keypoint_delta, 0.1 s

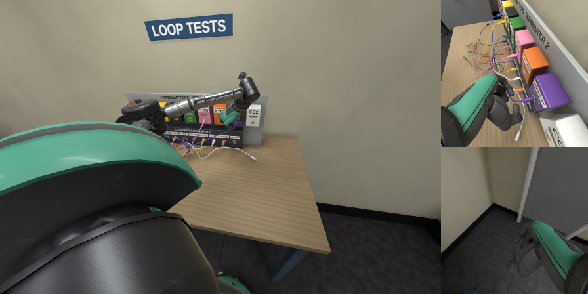R 542 392 -89, -6 88 47, 99 12 -9, 12, tips 18 28 107, 18 66 108, 7 43 74, -10 40 66, -21 39 60. L 44 357 606, 30 85 44, 95 -27 -13, 10, tips 18 -29 106, 18 -65 108, 6 -44 74, -10 -41 65, -22 -40 59. Base. Head 52 37. Camera 559, -4 64 77, 100 6 0

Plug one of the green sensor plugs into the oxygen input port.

R491510519484499495493498506t500500500i500500500m500500500l500500500 L490489483515502481508504492t500500501i500500500m500500500r500500500l500500500 E500500
